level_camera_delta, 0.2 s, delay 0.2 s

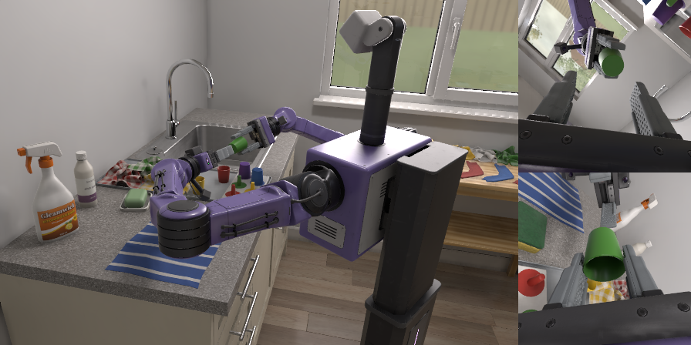R -45 460 1243, -73 22 -65, -42 -89 17, 44. L -98 454 1140, 55 0 83, -74 45 49, 66. Base. Camera 1555, 2 41 91, 100 -4 0

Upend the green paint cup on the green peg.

R505498494491501504497 L527501540500500500500 B500500500
